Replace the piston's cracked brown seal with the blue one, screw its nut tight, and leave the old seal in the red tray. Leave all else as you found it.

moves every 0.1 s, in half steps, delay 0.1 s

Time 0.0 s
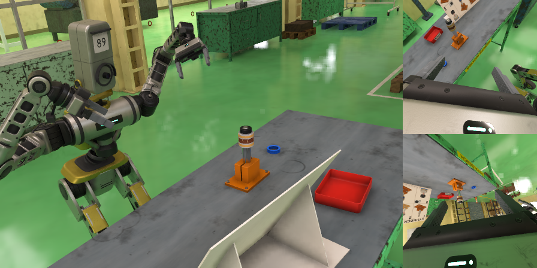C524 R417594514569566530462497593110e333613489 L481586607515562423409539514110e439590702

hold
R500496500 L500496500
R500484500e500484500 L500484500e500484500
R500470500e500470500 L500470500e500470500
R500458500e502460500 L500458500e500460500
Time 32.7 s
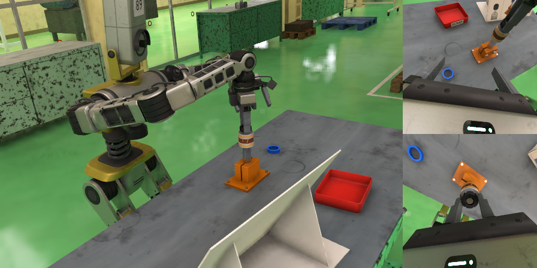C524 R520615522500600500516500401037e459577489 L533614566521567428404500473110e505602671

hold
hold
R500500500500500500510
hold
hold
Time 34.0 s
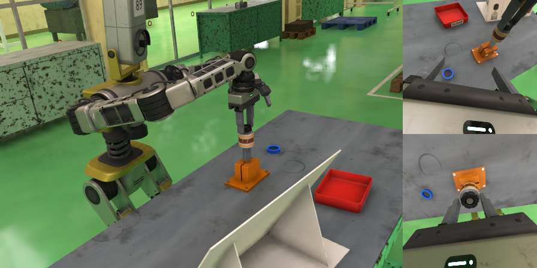C524 R521615522500600500433500425047e458576489 L533614566521567428404500473110e505602671

R500500500500602500500
R500500500500600500500
R500500500500600500500
R500500500500602500500
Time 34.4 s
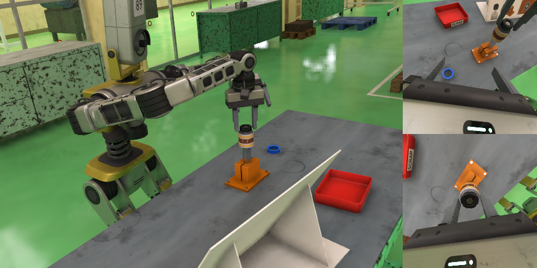C524 R521615522500600500400500493047e458574489 L533614566521567428404500473110e504602671

R500500500500602500500
R500500500500602500500
R500500500500602500500
R500500500500600500500
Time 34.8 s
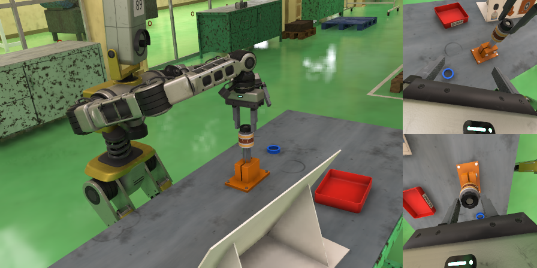C524 R520615522500600500430500572047e457572490 L532614566521567428404500473110e504602671

R500500500500600500500
R500500500500602500500
R500500500500602500500e496484504
R500500500500602500500
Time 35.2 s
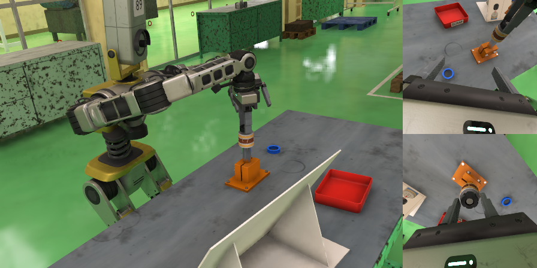C524 R521615522500600500500500600047e457570490 L532614566521567428404500473110e505602671

R500498500500602500500
R500500500500600500500
R500500500500600500500
R500500500500602500500
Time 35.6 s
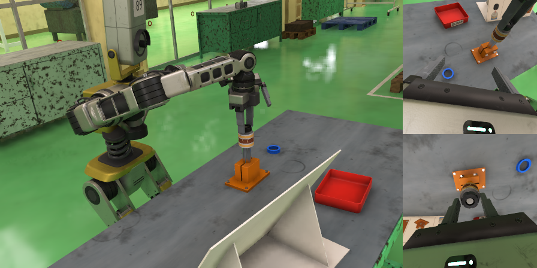C524 R521615522500600500562500578047e456568490 L533614566521567428404500473110e505602671

R500500500500602502500
R500500500500602502500
R500500500500602500500
R500500500500578500500
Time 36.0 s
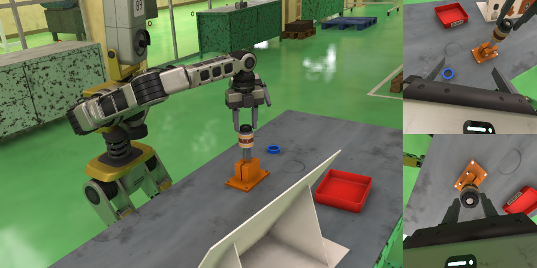C524 R521615522500600500600500502047e455565491 L533614566521567428404500473110e505602671

R500500500500536500500
hold
R500500500500500500500
R500500500500500500460
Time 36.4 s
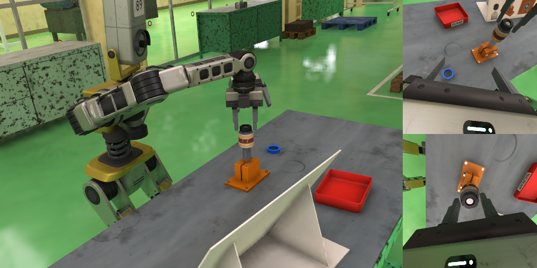C524 R521615522500600500599500486047e455565492 L533614566521567428404500473110e505602671

R500500500500500500460
R500500500500500500490
R500500500500500500490
R500500500500474500490
R500500500500430500500
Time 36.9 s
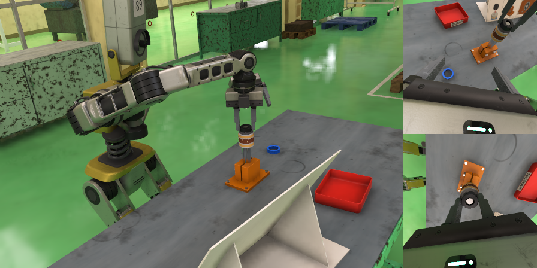C524 R521615522500600500599500488037e455565491 L532614566521567428404500473110e505602671

R500500500500400500500
R500500500500392500500
R500500500500390500500
R500500500500390500500
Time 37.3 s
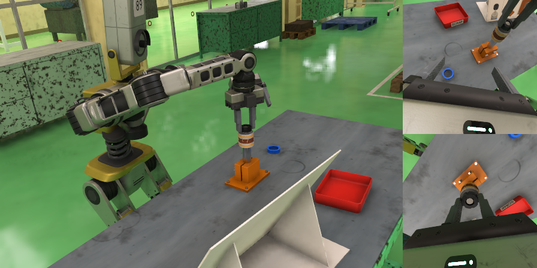C524 R521615522500600500581500558037e456568491 L533614566521567428404500473110e505602671

R500500500500390500500
R500500500500390500500
R500500500500390500500
R498500500500390500500
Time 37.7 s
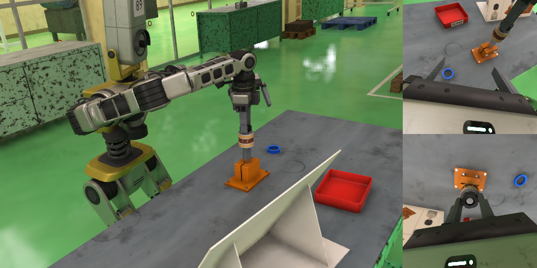C524 R521615522500600500511500599037e457571490 L533614566521567428404500473110e505602671

R498500500500390500500
R500500500500390500500
R500500500500390500500
R500500500500390500500
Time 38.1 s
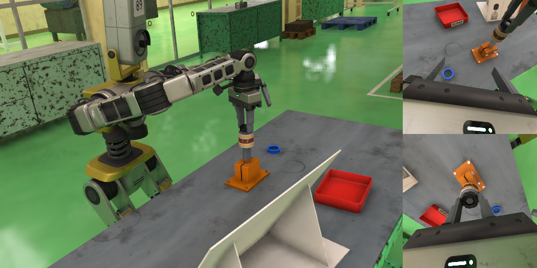C524 R521615522500600500442500582037e457572490 L533614566521567428404500473110e505602671

R500500500502390500500
R498500500502390500500
R498500500500390500500
R500500500500390500500
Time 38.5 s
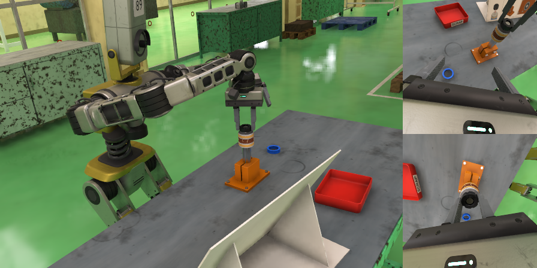C524 R521615522500600500400500501037e458574489 L533614566521567428404500473110e505602671

R500500500500390500500
R500498500500390500500
R500498500500390500500
R500496500500390500500
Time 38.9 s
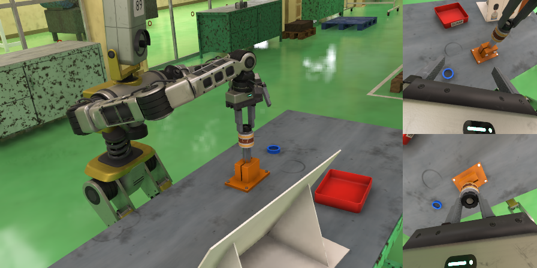C524 R521615522500600500425500434037e458576489 L533614566521567428404500473110e505602671

R500496500500390500500
R500496500500390500500
R500494500500414500500
R500498500500460500500
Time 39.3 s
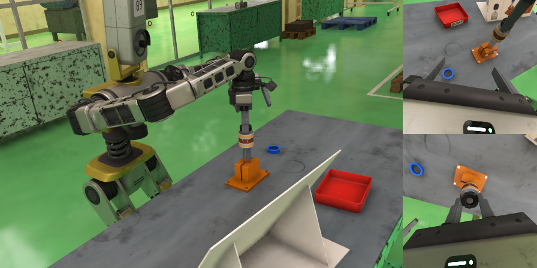C524 R521614522500600500506500400037e459577489 L533614566521567428404500473110e505602671

R500500500500490500500
hold
hold
R498484500
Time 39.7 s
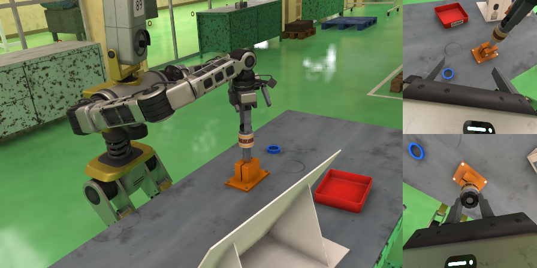C524 R521614522500600500517500401037e459577489 L533614566521567428404500473110e505602671

R498466498
R490456488498504490500
R480458476496508480500 L500500496498500500462
R472468462496510472500 L496500474
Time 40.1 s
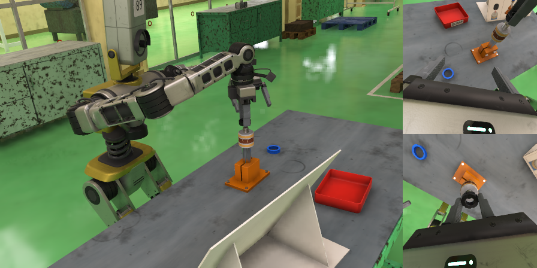C524 R519607520505600499514498401037e455573485 L533614566521566428404500473110e505602671

R468482458496510468500e438492422 L494502448
R468488456496510466500e432492426 L488502420
R466488456494512466500e432500434 L473500404
R466488456494512466500 L453498404500502500500
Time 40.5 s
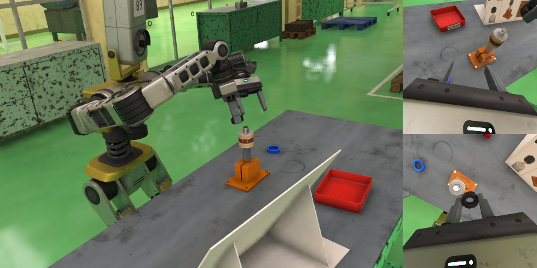C524 R513603512527596495507493400037e444571472 L531614555520566428404500473072e514612658

R466488456496510466500 L442500412
R464488456496510466500 L448504420
R464488456494512466500 L464506426
R466486456494512468500 L486506444
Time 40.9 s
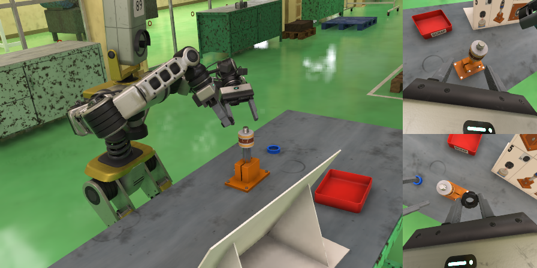C524 R504600501553584487494488401037e425574458 L519615533520566428404500474072e524619629

R466486456494512468500 L502506462
R468486460494510470500 L504504482
R472488466496508474500 L502500494
R484492480498506484500
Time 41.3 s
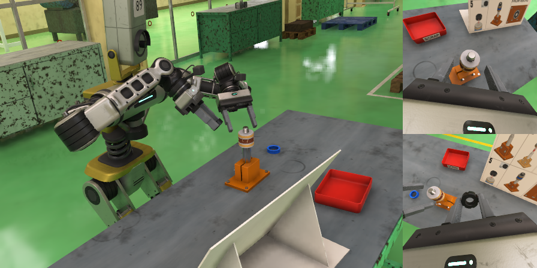C524 R497597492570568478483487402037e410578452 L519616526520566428404500473072e525619624

hold
R500500500
hold
hold
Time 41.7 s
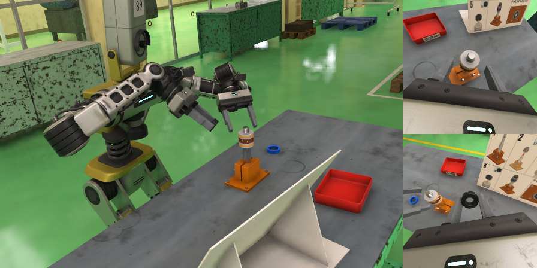C524 R496596490572565476480487403037e409579451 L519616526520566427404500474072e525619624

hold
L504504490
L506508478
L508510472
L508508474
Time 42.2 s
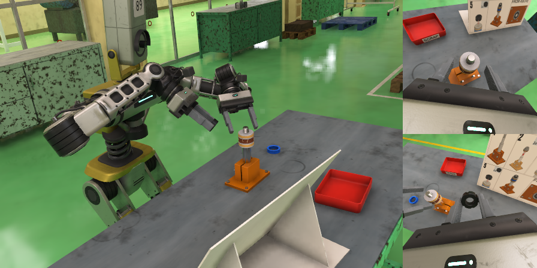C524 R496596490572565476480487403037e409579451 L520617523520566428404500474072e525620621

L504504486
R500500500
L500500500
L500500500500500500460
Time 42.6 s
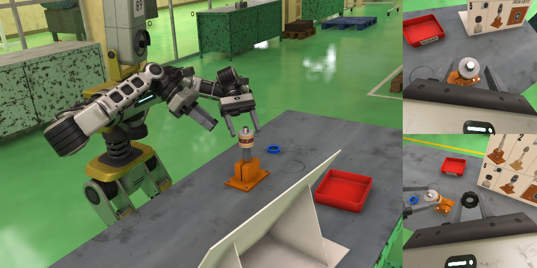C524 R496596490572565476480487403037e409579451 L521618520520566427404500474072e525620619

L500500500500500500460
L500500500500500500460
L500500500500500500460
L500500500500500500490
L500500500500500500490
L500500500500500500490
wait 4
L500482500
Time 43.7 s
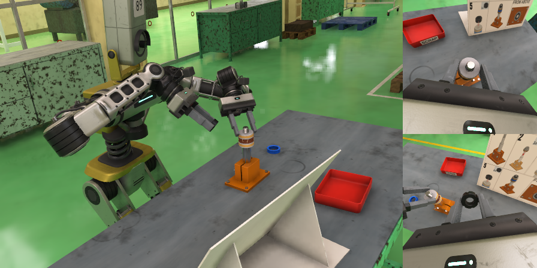C524 R496596490572565476480487403037e409579451 L521618520520566427404500474047e525620619

L500462500
L500448500
L502444504
L510444518498498500500
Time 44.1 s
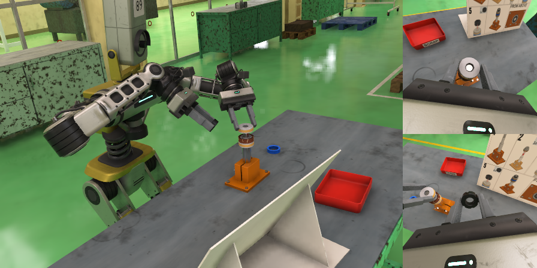C524 R496596490572565476480487403037e409579451 L521611520520566428404500474047e526616617

L520454534498494500500
L540490548500490500500
L558532552500486500500
L566566542500484500500
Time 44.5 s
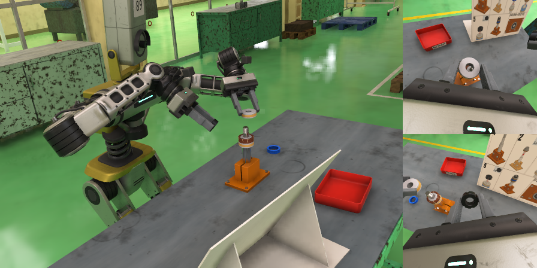C524 R496596490573565477480487403037e409579451 L526603527523566428405500469047e527612621

L564580528500484500500
L560588518500486500500
L558590516500486498500
L558592514500486500500
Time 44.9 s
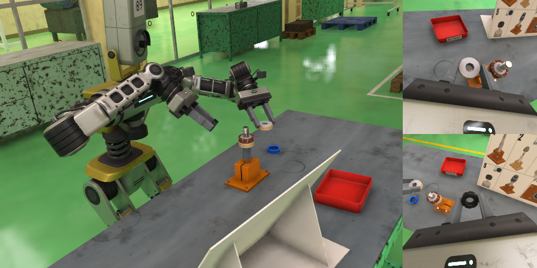C524 R496596490572565477480487403037e409579451 L540620534530566431409499459047e523620634

L556592512500486500500
L556590512500488500500
L552584512500488500500
L538566510500490500500
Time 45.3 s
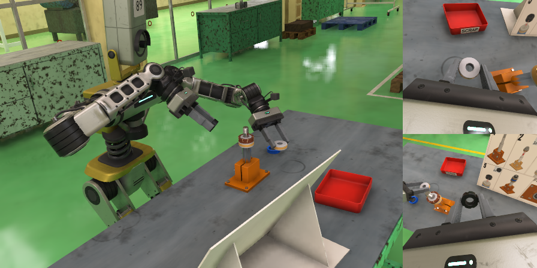C524 R496596490572565476480487403037e409579451 L554643537538566435414499449047e517629640

L524548506500494498500e492510504
L516534502500496498500e496506502
L510530502
L502532500
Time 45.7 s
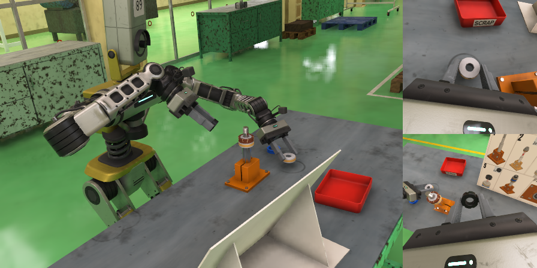C524 R496596490572565476480487403037e409579451 L559652538541566437416500445047e516630640

L500528500
L500518500
hold
hold
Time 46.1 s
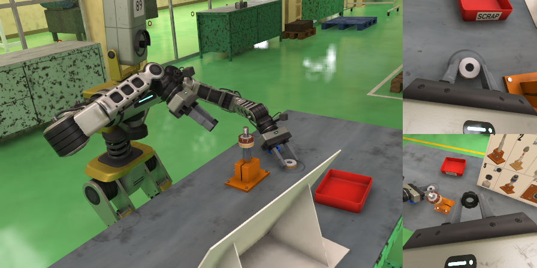C524 R496596490572565476480487403037e409579451 L560658538541566437416500445047e514632640

L498504500500500502525
hold
L500502500
hold
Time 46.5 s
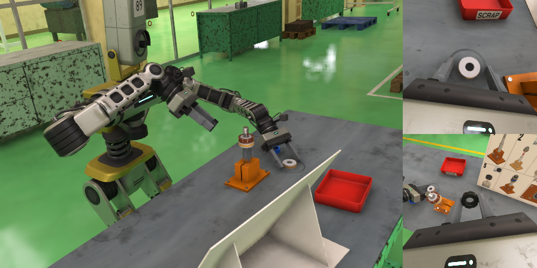C524 R496597490572565476480487403037e409579451 L560658538541566437416499445072e514632640

L500496502
L500480502
L498462500
L488450502500502500500
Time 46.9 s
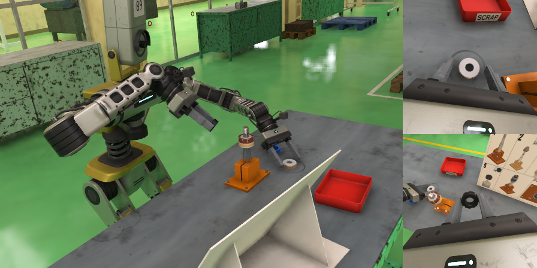C524 R496596490572565476480487403037e409579451 L560654538541566437416499445072e515631640

L476446506500504500500
L454444512500510500500
L434444518500514498500
L422442514498516498500
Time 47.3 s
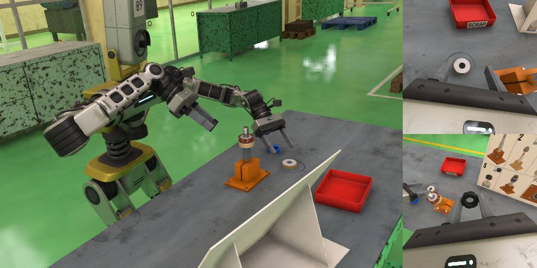C524 R496597490572565477480487403037e409579451 L552643540538566435414500450072e516628643

L418442508498518500500
L418442498500518500500
L418442486500518500500
L418442474498518500500
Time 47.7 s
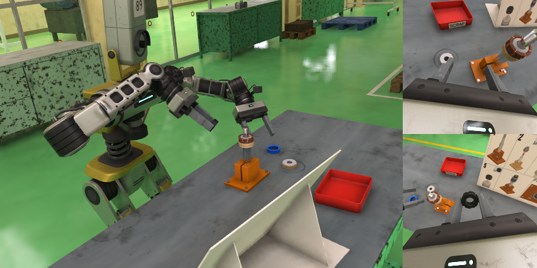C524 R496596490572565476480487403037e409579451 L532629541529565429407500463072e517623645

L424446466498518500500
L442458454500514500500
L462470446500510500500
L484488452
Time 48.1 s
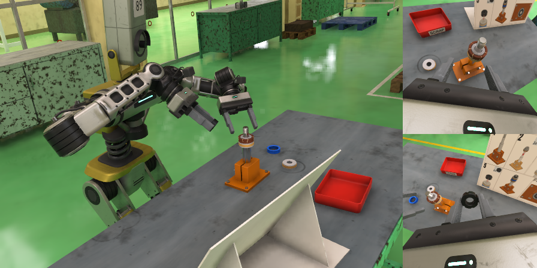C524 R496596490572565476480487403037e409579451 L519619531521564426404500472072e523622631

L502500464
L504504480
L502500494
hold
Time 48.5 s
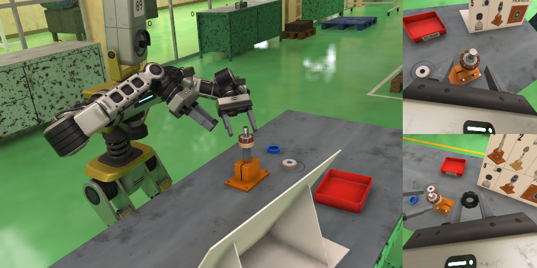C524 R496596490572565476480487403037e409579451 L519619526521564426404500473072e523622626

hold
L504504488
L508508476
L508510472
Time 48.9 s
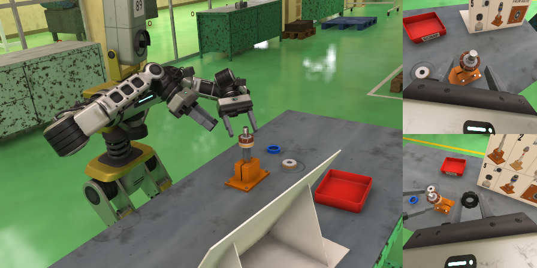C524 R496596490572565476480487403037e409579451 L520620524521564426404500473072e523623624

L508510474
L504506484
hold
hold
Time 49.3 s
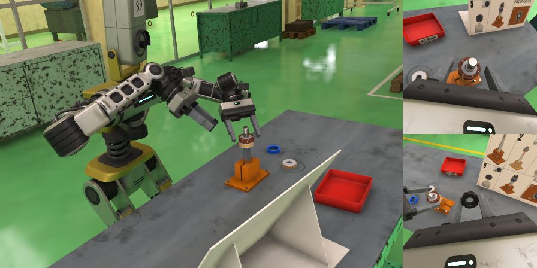C524 R496597490572565476480487403037e409579451 L521622520521564426404500473072e523623621

L500500502500500500460
L500500502500500500460
L500500500500500500460
L500500500500500500490
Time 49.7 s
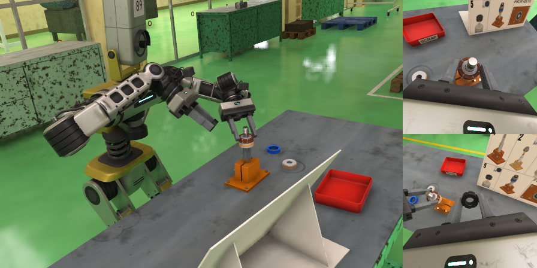C524 R496596490572565476480487403037e409579451 L521622520521564426404500473048e523623621

L500500500500500500490
L500500500500500500490
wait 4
L500476500
L500450500
L500436500
L504436498
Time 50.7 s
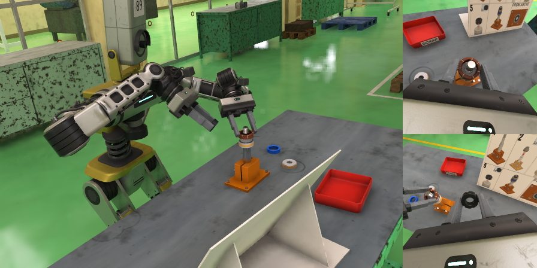C524 R496596490572565476480487403037e409579451 L521616520521564426404500473048e525621619

L522448492500496500500
L544464484500492500500
L570484474500486500500
L590504468498482500500
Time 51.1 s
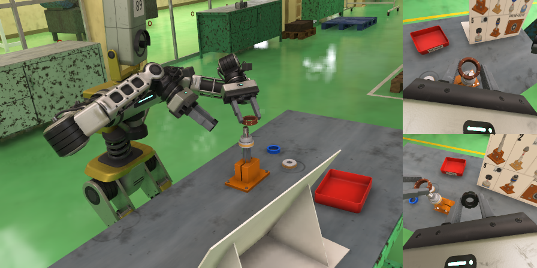C524 R496596490572565476480487403037e409579451 L528605518524564427405500469048e527613613

L596522465498480500500
L596534465500478500500
L590544468500478498500
L586552470500478498500
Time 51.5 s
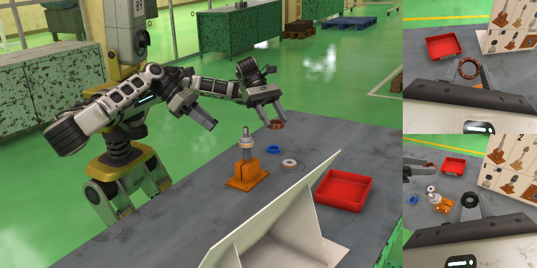C524 R496596490572565476480487403037e409579451 L549610510534565432411499455048e526614608

L584560470500478498500
L580566472500480500500
L578568474498480500500
L576570474498480498500
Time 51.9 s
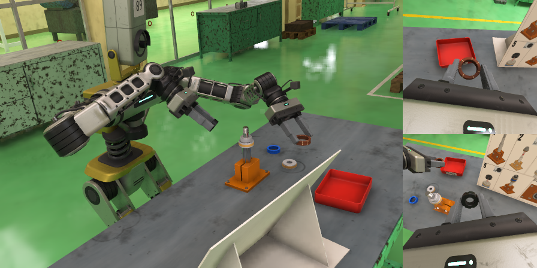C524 R496596490572565476480487403037e409579451 L565621504543565437418499443048e525616602

L572570474500480498500
L566568476500480498500
L554558482500484498500
L540544486500488498500
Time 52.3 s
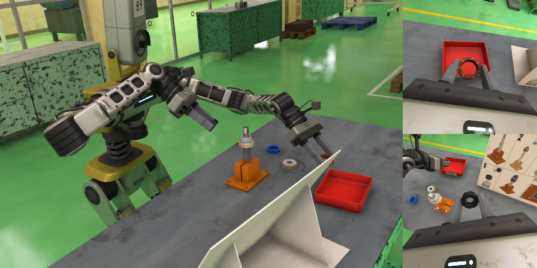C524 R496596490572565476480487403037e409579451 L582638498553565445428499430048e521618591

L522524492
L508508498500498500500
hold
hold
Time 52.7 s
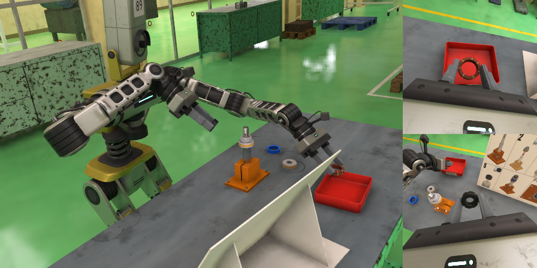C524 R496596490572565476480487403037e409579451 L586642497555564447431500427048e520617588

hold
hold
hold
L498500500
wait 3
L510512498500488500500
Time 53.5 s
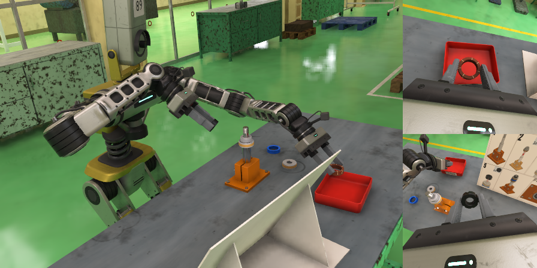C524 R496596490572565476480487403037e409579451 L586642497555564447431500428048e520617588

L520526494500476500500e488488468
L520538492500476500500e486486464
L516544494500482498500e486490468
L510544498500490498500e490496480
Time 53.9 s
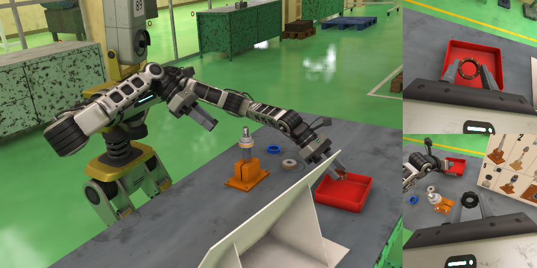C524 R496596490572565476480487403037e409579451 L590649496562565456442500418048e517615581

L502538500500496500500
L500530500
L498524500
hold
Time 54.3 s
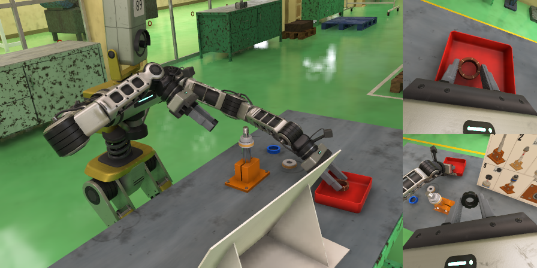C524 R496597490572565476480487403037e409579451 L591656496564564458445500416048e516616579

L500504500
hold
hold
L502502500500500500515
